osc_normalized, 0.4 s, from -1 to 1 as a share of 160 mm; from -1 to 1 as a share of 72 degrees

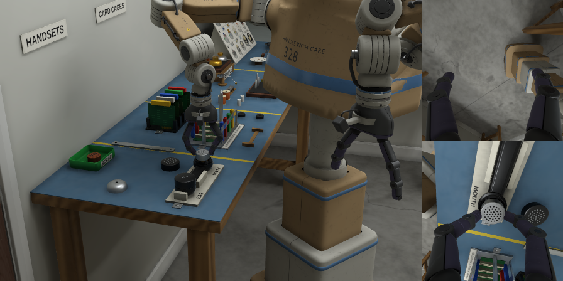R 301 -208 69, -1 0 -100, 77 -63 0, 34, tips 0 -26 146, 0 25 146. L 361 435 266, 0 0 -100, 0 -100 0, 126, tips 0 75 146, 0 -74 147. Base. Camera 1124 1047 754, -52 -76 -40, -82 57 -2

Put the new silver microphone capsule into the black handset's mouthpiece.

[-0.004, 0.000, -0.058, 0.000, 0.000, 0.000, 0.44, 0.000, -0.096, 0.025, 0.000, 0.132, 0.036, -0.002, 0.001, 0.000, 0.000, 0.000, 0.000, -1.00, 0.000, 0.000, 0.000, 0.000, 0.000, 0.000, 0.000, 0.000, 0.000]
